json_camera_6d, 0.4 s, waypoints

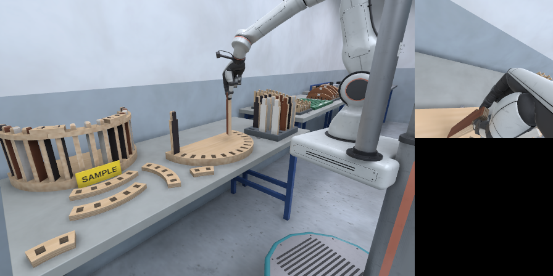R 118 -234 1173, 2 95 32, -19 -31 93, 6, tips 21 47 176, 22 86 178, 9 64 89, -14 61 79, -31 59 72. Base. Camera 402, -2 -95 -31
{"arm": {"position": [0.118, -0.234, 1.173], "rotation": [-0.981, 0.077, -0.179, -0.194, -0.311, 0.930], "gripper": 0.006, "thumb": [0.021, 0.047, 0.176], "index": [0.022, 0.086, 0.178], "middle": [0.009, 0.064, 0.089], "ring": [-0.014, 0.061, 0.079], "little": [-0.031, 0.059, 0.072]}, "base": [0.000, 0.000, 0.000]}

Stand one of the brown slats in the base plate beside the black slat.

{"arm": {"position": [0.021, -0.195, 1.070], "rotation": [-0.992, -0.017, 0.123, 0.122, -0.301, 0.946], "gripper": 0.000, "thumb": [0.024, 0.072, 0.168], "index": [0.026, 0.063, 0.170], "middle": [0.009, 0.064, 0.089], "ring": [-0.014, 0.061, 0.079], "little": [-0.030, 0.059, 0.073]}, "base": [0.000, 0.000, 0.000]}
